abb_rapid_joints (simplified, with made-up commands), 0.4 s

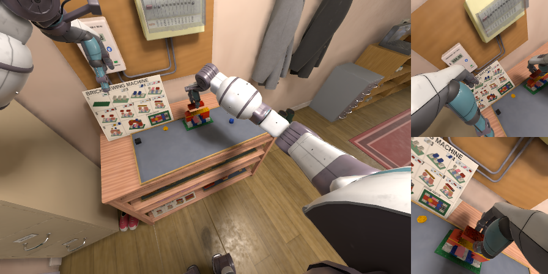R joints 60 33 -41 90 34 -74 30, 829 -203 939, -1 0 -100, 100 8 -1, 25, tips 22 36 153, 34 82 154, 9 82 154. L joints 87 39 -49 115 52 -105 55, 688 128 1249, 0 0 -100, -100 0 0, 119, tips 22 14 152, 30 -130 154, 6 -130 154. Torso joints 528. Camera 150 -26 1497, 59 -21 -78, -33 -94 0
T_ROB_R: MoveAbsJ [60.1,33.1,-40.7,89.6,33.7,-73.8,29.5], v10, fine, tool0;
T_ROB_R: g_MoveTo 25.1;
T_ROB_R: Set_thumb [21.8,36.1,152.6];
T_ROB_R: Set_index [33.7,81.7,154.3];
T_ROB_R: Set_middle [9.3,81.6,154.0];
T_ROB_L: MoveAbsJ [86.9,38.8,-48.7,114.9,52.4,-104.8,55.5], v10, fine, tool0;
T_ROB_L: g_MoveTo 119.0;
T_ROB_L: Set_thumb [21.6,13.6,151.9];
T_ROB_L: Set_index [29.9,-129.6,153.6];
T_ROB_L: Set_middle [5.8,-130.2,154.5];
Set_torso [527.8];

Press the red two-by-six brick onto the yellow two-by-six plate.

T_ROB_R: MoveAbsJ [59.0,33.3,-40.6,88.7,33.6,-71.4,28.5], v50, fine, tool0;
T_ROB_R: g_MoveTo 10.5;
T_ROB_R: Set_thumb [25.5,69.8,139.5];
T_ROB_R: Set_index [31.4,63.7,148.5];
T_ROB_R: Set_middle [8.1,64.6,147.0];
T_ROB_L: MoveAbsJ [86.9,38.7,-48.7,114.9,52.4,-104.9,55.5], v10, fine, tool0;
